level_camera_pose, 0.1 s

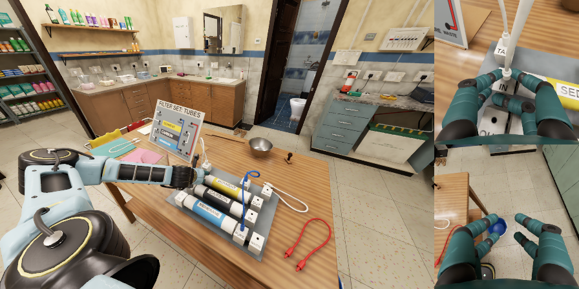R 595 258 73, 41 74 53, 79 0 -61, 26, tips 18 -21 131, 19 21 131, -19 21 131, -19 -20 131. L -79 513 486, 19 70 68, 96 1 -28, 8, tips 19 12 130, 19 -12 130, -19 -35 131, -19 -16 115. Base. Head 37 34. Camera 569, 0 57 82, 100 0 0
R649565268541574553579500439026t500500500i500500500m500500500r500500500 L480628372519570568596501472008t500500500i500500500m500500500r500500500 B500500500 E500500

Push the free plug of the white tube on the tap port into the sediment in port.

R649564268r500499500 L480629372519571568596501472000t499477488i500537473 E499500
